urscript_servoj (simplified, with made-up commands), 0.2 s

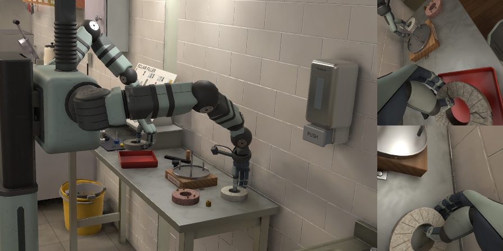R joints 101 18 46 67 32 -20 -74, 594 -142 767, -19 -19 -96, 68 68 -27, 33, tips 12 16 105, 18 62 105, 4 62 106, -10 62 102. L joints 139 39 11 118 15 -16 -89, 414 253 828, -12 23 -97, -41 87 26, 19, tips 13 -22 105, 17 -54 105, 3 -54 106, -10 -48 102. Torso joints 662. Base. Camera -336 -1463 1394, 47 85 -25, 88 -47 5
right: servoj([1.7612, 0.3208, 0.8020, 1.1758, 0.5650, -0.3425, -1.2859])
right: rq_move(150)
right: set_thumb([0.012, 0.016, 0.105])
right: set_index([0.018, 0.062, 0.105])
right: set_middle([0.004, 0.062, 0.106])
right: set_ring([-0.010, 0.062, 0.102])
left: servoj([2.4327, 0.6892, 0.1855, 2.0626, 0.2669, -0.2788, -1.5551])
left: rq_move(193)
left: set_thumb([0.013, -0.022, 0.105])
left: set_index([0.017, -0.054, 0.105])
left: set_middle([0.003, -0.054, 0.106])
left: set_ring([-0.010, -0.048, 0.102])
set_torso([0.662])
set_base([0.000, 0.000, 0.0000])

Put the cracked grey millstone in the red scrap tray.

right: rq_move(149)
right: set_index([0.018, 0.062, 0.106])
right: set_middle([0.004, 0.063, 0.106])
left: servoj([2.3403, 0.6958, 0.1676, 2.0356, 0.2242, -0.2330, -1.6221])
left: rq_move(239)
left: set_thumb([0.013, -0.048, 0.095])
left: set_index([0.016, -0.037, 0.099])
left: set_middle([0.004, -0.045, 0.102])
left: set_ring([-0.010, -0.046, 0.101])
set_base([0.000, 0.000, 0.0001])
